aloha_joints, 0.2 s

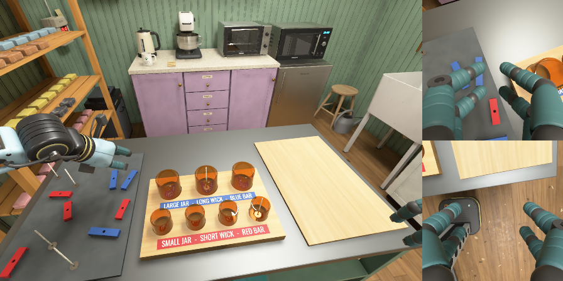R joints 80 118 -51 140 -69 94 -62, 283 -381 233, 21 -1 -98, -4 -100 0, 76, tips 19 -46 131, 19 46 131, -19 46 131, -19 -47 131. L joints 122 66 -123 117 -104 50 -49, 547 240 161, 58 -17 -80, -27 -96 1, 17, tips 19 16 131, 19 -16 131, -19 -16 131, -19 17 131. Torso joints 714. Base. Camera 138 -4 547, 78 -3 -62, -4 -100 0
[2.125, 1.154, -2.151, 2.041, -1.810, 0.878, -0.859, 0.15, 0.019, 0.016, 0.131, 0.019, -0.016, 0.131, -0.019, -0.016, 0.131, -0.019, 0.017, 0.131, 1.394, 2.059, -0.895, 2.444, -1.211, 1.646, -1.073, 0.68, 0.019, -0.046, 0.131, 0.019, 0.046, 0.131, -0.019, 0.046, 0.131, -0.019, -0.047, 0.131, 0.714, 0.000, 0.000, 0.000]

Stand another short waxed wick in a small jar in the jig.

[2.091, 1.265, -2.130, 1.922, -1.716, 0.865, -1.122, 0.15, 0.019, 0.017, 0.131, 0.019, -0.017, 0.131, -0.019, -0.017, 0.131, -0.019, 0.016, 0.131, 1.393, 2.059, -0.896, 2.445, -1.213, 1.646, -1.073, 0.69, 0.018, -0.046, 0.132, 0.019, 0.047, 0.131, -0.019, 0.047, 0.131, -0.019, -0.047, 0.131, 0.715, 0.000, 0.000, 0.000]
